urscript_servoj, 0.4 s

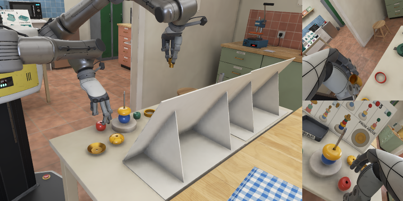R joints 101 23 -80 101 -113 99 -63, 515 83 59, 0 0 -100, 94 -33 0, 65, tips 12 10 134, 26 91 135, 7 91 135, -11 44 71. L joints 128 45 -137 70 132 -107 157, 652 375 249, 1 0 -100, 72 -69 0, 20, tips 15 -28 134, 27 -64 136, 7 -65 135, -11 -47 60. Torso joints 637. Base. Camera 1055 -493 473, -45 80 -40, 86 51 5
servoj([1.7553, 0.3940, -1.3972, 1.7624, -1.9656, 1.7197, -1.1021]) # right
rq_move(95) # right
set_thumb([0.012, 0.010, 0.134]) # right
set_index([0.026, 0.091, 0.135]) # right
set_middle([0.007, 0.091, 0.135]) # right
set_ring([-0.011, 0.044, 0.071]) # right
servoj([2.2287, 0.7926, -2.3911, 1.2272, 2.3022, -1.8671, 2.7427]) # left
rq_move(206) # left
set_thumb([0.015, -0.028, 0.134]) # left
set_index([0.027, -0.064, 0.136]) # left
set_middle([0.007, -0.065, 0.135]) # left
set_ring([-0.011, -0.047, 0.060]) # left
set_torso([0.637])
set_base([0.000, 0.000, 0.0000])

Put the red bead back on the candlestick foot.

servoj([1.7330, 0.3778, -1.4196, 1.7551, -1.9891, 1.7093, -1.0835]) # right
rq_move(123) # right
set_thumb([0.013, 0.016, 0.134]) # right
set_index([0.026, 0.085, 0.135]) # right
set_middle([0.007, 0.085, 0.135]) # right
rq_move(242) # left
set_thumb([0.009, -0.041, 0.130]) # left
set_index([0.024, -0.056, 0.133]) # left
set_middle([0.006, -0.060, 0.132]) # left
set_ring([-0.011, -0.046, 0.061]) # left
